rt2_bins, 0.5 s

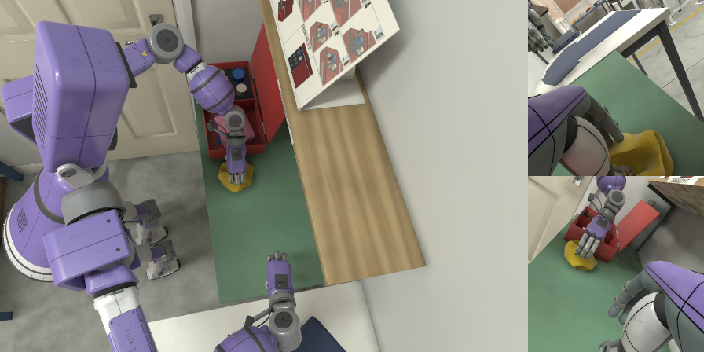R 402 -374 162, 10 19 -98, 46 86 21, 29, tips 15 25 125, 21 69 126, 4 69 125, -13 70 121. L 439 -21 41, -4 -10 -99, 31 94 -11, 30, tips 15 -24 124, 21 -67 125, 4 -70 125, -13 -70 121. Base. Camera 259 -389 1113, 24 28 -93, 89 -43 11

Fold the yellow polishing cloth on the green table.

0 128 128 128 128 128 128 177 128 128 128 128 128 128 128 128 128 128 128 128 128 128 127 128 128 128 216 128 123 128 128 134 128 128 133 128 128 133 128 128 128 128
